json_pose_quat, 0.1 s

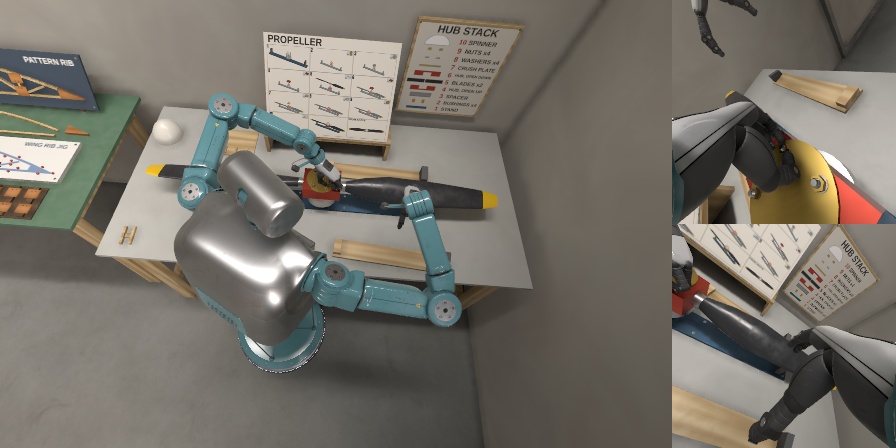R 451 -289 293, 0 0 -100, 97 26 0, 96, tips 15 -22 118, 21 115 118, 4 117 120. L 455 14 168, 1 1 -100, -19 98 1, 7, tips 18 -31 106, 18 -63 107, 6 -44 71. Base. Camera -155 -367 1199, 42 23 -88, 55 -83 4
{"right": {"position": [0.451, -0.289, 0.293], "rotation": [0.001, -0.608, -0.794, -0.001], "gripper": 0.096, "thumb": [0.015, -0.022, 0.118], "index": [0.021, 0.115, 0.118], "middle": [0.004, 0.117, 0.120]}, "left": {"position": [0.455, 0.014, 0.168], "rotation": [0.004, -0.097, 0.995, 0.005], "gripper": 0.007, "thumb": [0.018, -0.031, 0.106], "index": [0.018, -0.063, 0.107], "middle": [0.006, -0.044, 0.071]}, "base": [0.000, 0.000, 0.000]}

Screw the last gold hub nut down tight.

{"right": {"thumb": [0.015, -0.023, 0.118]}, "left": {"position": [0.455, 0.015, 0.168], "rotation": [0.002, -0.231, 0.973, 0.003], "gripper": 0.008, "middle": [0.006, -0.044, 0.073]}}
